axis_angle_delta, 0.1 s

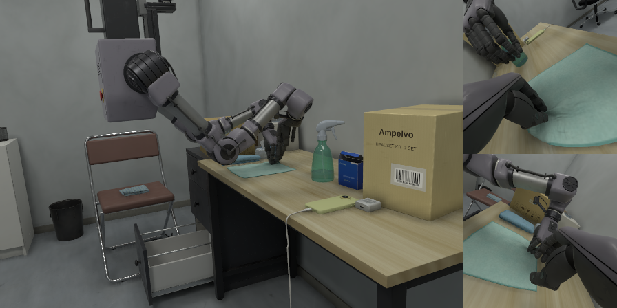R 555 -106 860, -3 19 -98, 25 95 18, 28, tips 15 26 125, 22 69 126, 5 68 125, -13 69 122, -33 70 109. L 571 18 771, -4 0 -100, -5 100 0, 1, tips 14 -35 125, 21 -51 126, 5 -51 126, -11 -47 122, -28 -48 110. Base. Camera -151 -1296 1108, 37 91 -19, 92 -39 -6

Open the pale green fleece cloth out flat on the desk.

right position: 0.0 0.0 0.0; gripper: 2.8; thumb: 0.0 0.0 0.0; index: 0.0 0.0 0.0; middle: 0.0 0.0 0.0; ring: 0.0 0.0 0.0; little: 0.0 0.0 0.0
left position: 0.0 0.0 1.7; rotation: -0.84 0.40 0.36 0.1; gripper: 0.0; thumb: 0.2 -2.0 -0.7; index: -0.1 0.9 -0.4; middle: 0.0 0.5 -0.3; ring: 0.0 0.0 0.0; little: 0.0 0.0 0.0
base: 0.0 0.0 0.0
